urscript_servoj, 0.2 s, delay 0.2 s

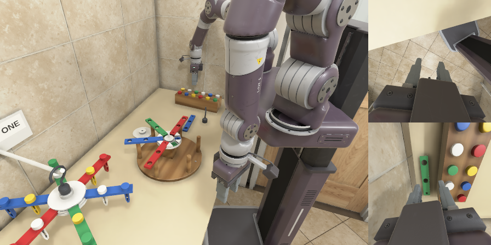R joints 63 62 13 72 0 34 127, 277 -612 913, -1 2 -100, 18 98 2, 41. L joints 30 12 43 131 -1 -6 -75, 221 280 986, -1 0 -100, -71 -70 1, 38. Torso joints 842. Base. Camera 337 657 1465, 0 -83 -56, -100 -1 1
servoj([1.0976, 1.0859, 0.2247, 1.2602, 0.0061, 0.5882, 2.2174]) # right
rq_move(144) # right
servoj([0.5278, 0.2105, 0.7546, 2.2908, -0.0196, -0.1058, -1.3007]) # left
rq_move(152) # left
set_torso([0.842])
set_base([0.000, 0.000, 0.0000])

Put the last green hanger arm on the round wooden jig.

servoj([1.1188, 1.2796, 0.2054, 1.0928, 0.0050, 0.5681, 2.3245]) # right
servoj([0.5290, 0.2116, 0.7553, 2.2894, -0.0142, -0.1063, -1.3071]) # left
set_base([0.000, 0.000, -0.0001])
